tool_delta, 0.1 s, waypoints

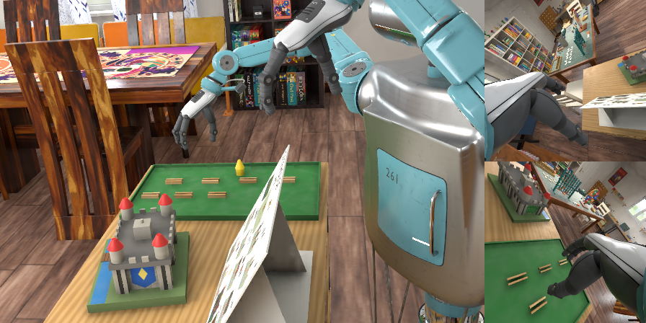R -165 574 1491, -2 100 -2, -89 -2 -45, 68, tips 15 5 124, 24 88 125, 6 88 125. L 67 260 828, 0 100 0, 90 0 44, 96, tips 15 12 123, 21 -106 124, 4 -106 125. Base. Camera 734, -3 40 92, 100 8 0

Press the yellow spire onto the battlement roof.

R470412514502500495501t500500500i500500500m500500500 L500500499500500500500 B500500500
